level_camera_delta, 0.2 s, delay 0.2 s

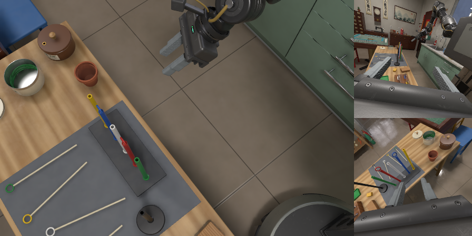R -29 667 379, -66 73 -15, -13 9 99, 42. L 209 583 -418, -28 7 96, 96 2 28, 110. Camera 952, -1 94 34, 100 1 0

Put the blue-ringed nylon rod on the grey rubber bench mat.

R429491463506466501500 L500500500
